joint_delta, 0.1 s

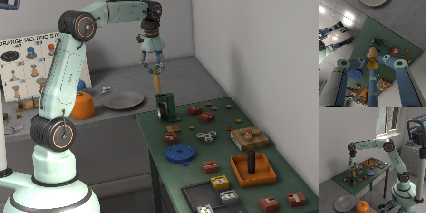R joints 19 13 78 3 78 34, 474 -151 232, 0 0 -100, 60 -80 0, 21, tips 0 -19 145, 16 9 145, -16 9 145. Torso joints 148. Base. Camera -1299 -1098 1050, 79 42 -44, 43 -90 -9

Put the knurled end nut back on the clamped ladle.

R499499504500498770485t500515492i480490488m520488488 B500500500
